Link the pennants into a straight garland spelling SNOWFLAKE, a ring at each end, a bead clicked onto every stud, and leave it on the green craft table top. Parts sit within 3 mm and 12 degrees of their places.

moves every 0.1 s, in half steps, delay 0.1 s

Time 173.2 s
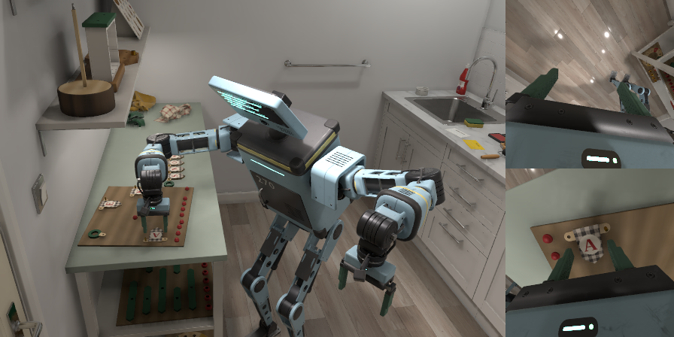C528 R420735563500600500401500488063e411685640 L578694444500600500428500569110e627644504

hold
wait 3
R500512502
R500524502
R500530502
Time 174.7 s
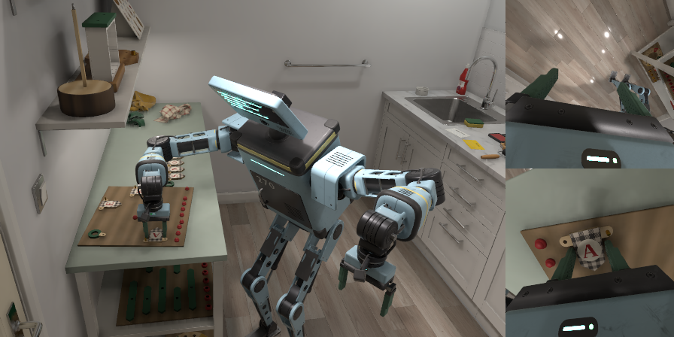C528 R420741564500600500401500488048e411688640 L578695444500600500428500569110e627644504

R500500500500500500490
R500496500500500500490
R500486500500500500490
R500474500
R500462500
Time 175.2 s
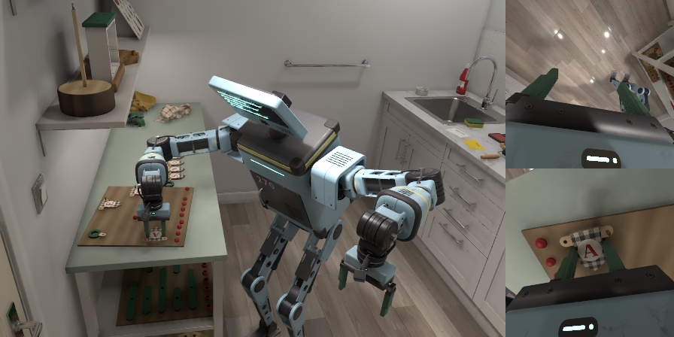C528 R420740564500600500401500488047e411688640 L578695444500600500428500569110e627644504

R500460500
R500466500
R500480500
hold
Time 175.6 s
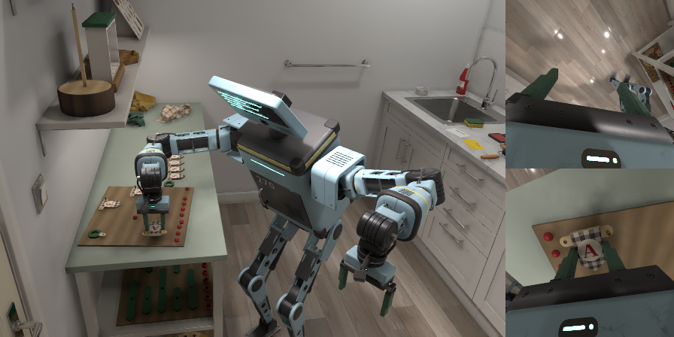C528 R420732564500600500401500488047e411685640 L578695444500600500428500569110e627644504

hold
hold
B500498499
B499494496
B498488492
